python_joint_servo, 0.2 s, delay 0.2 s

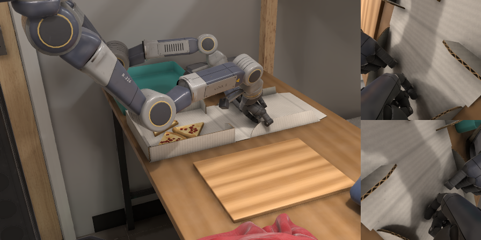R joints -4 44 -12 49 25 -64 -95, 657 -84 12, 50 -28 -82, 0 95 -32, 35, tips 16 12 108, 16 79 107, 7 43 74, -10 40 66, -21 39 60. L joints 0 44 -19 49 29 -62 -93, 658 90 11, 50 28 -82, -1 95 32, 34, tips 17 -12 108, 16 -79 106, 7 -44 74, -10 -40 66, -21 -39 60. Torso joints 567. Base. Camera 48 -1061 621, 29 84 -46, 94 -35 -5
right.servo_j([-0.067, 0.760, -0.206, 0.855, 0.428, -1.112, -1.667])
right.gripper.move(0.035)
right.move_thumb(0.016, 0.012, 0.108)
right.move_index(0.016, 0.079, 0.107)
right.move_middle(0.007, 0.043, 0.074)
right.move_ring(-0.010, 0.040, 0.066)
right.move_little(-0.021, 0.039, 0.060)
left.servo_j([0.002, 0.767, -0.340, 0.859, 0.500, -1.090, -1.619])
left.gripper.move(0.034)
left.move_thumb(0.017, -0.012, 0.108)
left.move_index(0.016, -0.079, 0.106)
left.move_middle(0.007, -0.044, 0.074)
left.move_ring(-0.010, -0.040, 0.066)
left.move_little(-0.021, -0.039, 0.060)
torso.move(0.567)
base.move(0.000, 0.000, 0.000)

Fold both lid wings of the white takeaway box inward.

right.servo_j([-0.018, 0.738, -0.163, 0.888, 0.522, -1.142, -1.743])
right.gripper.move(0.040)
right.move_thumb(0.015, 0.011, 0.111)
right.move_index(0.014, 0.086, 0.113)
right.move_middle(0.007, 0.044, 0.074)
right.move_little(-0.021, 0.040, 0.060)
left.servo_j([0.056, 0.743, -0.299, 0.893, 0.593, -1.119, -1.703])
left.gripper.move(0.041)
left.move_thumb(0.015, -0.012, 0.110)
left.move_index(0.014, -0.089, 0.113)
left.move_ring(-0.010, -0.040, 0.065)
left.move_little(-0.021, -0.039, 0.059)
